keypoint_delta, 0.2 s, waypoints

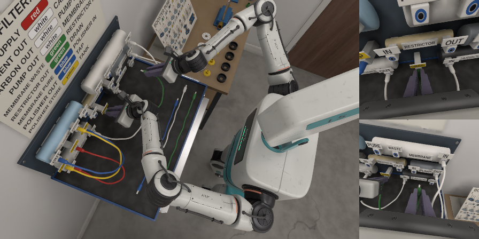R -46 860 560, -66 70 25, 36 0 93, 12. L -209 965 413, -66 71 25, 36 0 93, 11. Base. Camera 1030, 9 92 37, 100 -10 0

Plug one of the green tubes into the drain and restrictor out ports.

R500500500505500512496500488 L500500500505500512495500488
